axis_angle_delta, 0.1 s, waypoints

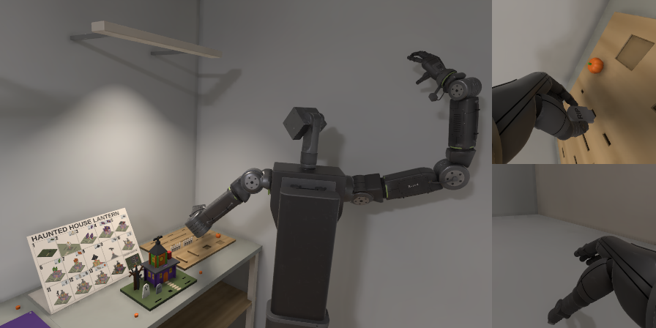R 130 -360 960, 96 28 -6, -8 45 89, 81, tips 13 -10 103, 18 89 104, 3 90 105, -11 90 102, -24 88 86. L 472 512 64, 21 35 -91, -89 45 -4, 13, tips 13 -21 105, 12 -58 105, 5 -37 57, -8 -33 51, -18 -33 46. Base. Camera -1123 108 818, 97 11 -21, 12 -99 6

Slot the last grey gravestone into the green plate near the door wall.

right position: -0.1 0.0 0.0; rotation: 0.44 0.90 0.06 0.4; index: 0.0 0.0 0.0; middle: 0.0 0.0 0.0; ring: 0.0 0.0 0.0; little: 0.0 0.0 0.0
left position: -7.8 -2.0 3.0; rotation: -0.83 0.39 -0.40 0.2; gripper: 0.0; thumb: 0.0 -0.6 -0.1; index: 0.1 0.7 -0.1; middle: 0.0 0.0 -0.1; ring: 0.0 -0.1 -0.1; little: 0.0 -0.1 -0.1
base: 0.0 0.0 0.0
